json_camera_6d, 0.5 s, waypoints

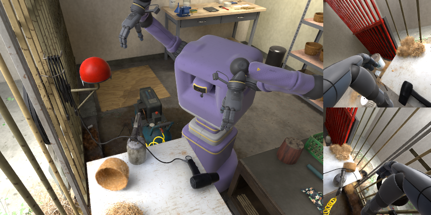R -128 -294 958, 0 78 62, -70 44 -56, 83, tips 17 -11 104, 26 92 107, 7 92 107. L 238 43 828, -14 79 60, 12 -59 80, 83, tips 17 11 104, 26 -92 107, 7 -92 107. Camera 923, 0 -78 -62
{"right": {"position": [-0.128, -0.294, 0.958], "rotation": [0.717, 0.435, -0.544, -0.697, 0.445, -0.563], "gripper": 0.083, "thumb": [0.017, -0.011, 0.104], "index": [0.026, 0.092, 0.107], "middle": [0.007, 0.092, 0.107]}, "left": {"position": [0.238, 0.043, 0.828], "rotation": [-0.983, -0.181, 0.011, 0.117, -0.587, 0.801], "gripper": 0.083, "thumb": [0.017, 0.011, 0.104], "index": [0.026, -0.092, 0.107], "middle": [0.007, -0.092, 0.107]}}

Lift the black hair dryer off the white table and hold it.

{"right": {"position": [-0.129, -0.294, 0.958], "rotation": [0.717, 0.435, -0.545, -0.697, 0.444, -0.563], "gripper": 0.083, "thumb": [0.017, -0.011, 0.104], "index": [0.026, 0.092, 0.107], "middle": [0.007, 0.092, 0.107]}, "left": {"position": [0.235, 0.211, 0.933], "rotation": [-0.924, 0.018, -0.383, -0.323, -0.575, 0.752], "gripper": 0.083, "thumb": [0.017, 0.011, 0.104], "index": [0.026, -0.092, 0.107], "middle": [0.007, -0.092, 0.107]}}
